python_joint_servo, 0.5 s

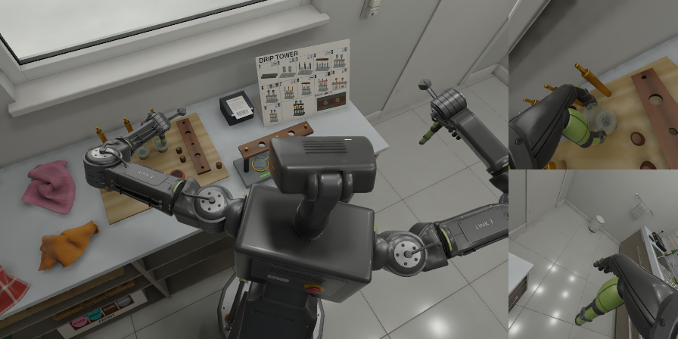R joints 112 61 -97 106 -113 104 -88, 489 -371 1135, -1 0 -100, 58 -82 -1, 96, tips 15 -12 123, 21 106 124, 4 106 125, -13 107 122, -28 104 102. L joints 93 85 -119 92 47 -53 85, 426 597 883, 0 0 -100, -58 -81 0, 51, tips 15 -11 124, 24 -78 125, 6 -77 125, -10 -40 64, -21 -40 58. Torso joints 457. Base. Camera -262 68 1941, 51 10 -85, 23 -97 3
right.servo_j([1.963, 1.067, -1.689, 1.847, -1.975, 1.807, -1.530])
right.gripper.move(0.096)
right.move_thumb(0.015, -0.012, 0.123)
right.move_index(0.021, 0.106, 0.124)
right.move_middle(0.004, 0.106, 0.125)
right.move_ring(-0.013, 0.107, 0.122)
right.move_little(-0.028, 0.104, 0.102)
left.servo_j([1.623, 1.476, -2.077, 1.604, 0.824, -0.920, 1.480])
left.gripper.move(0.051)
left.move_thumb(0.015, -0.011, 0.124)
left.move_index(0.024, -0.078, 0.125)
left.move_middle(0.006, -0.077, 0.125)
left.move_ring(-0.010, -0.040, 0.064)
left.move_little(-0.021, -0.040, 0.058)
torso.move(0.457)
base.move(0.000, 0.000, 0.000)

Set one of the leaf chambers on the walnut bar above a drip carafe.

right.servo_j([1.964, 1.068, -1.689, 1.848, -1.975, 1.807, -1.530])
left.servo_j([1.643, 1.494, -2.057, 1.624, 0.837, -0.952, 1.448])
left.gripper.move(0.036)
left.move_thumb(0.016, -0.035, 0.121)
left.move_index(0.023, -0.065, 0.123)
left.move_middle(0.006, -0.065, 0.122)
left.move_ring(-0.010, -0.040, 0.059)
left.move_little(-0.021, -0.040, 0.054)
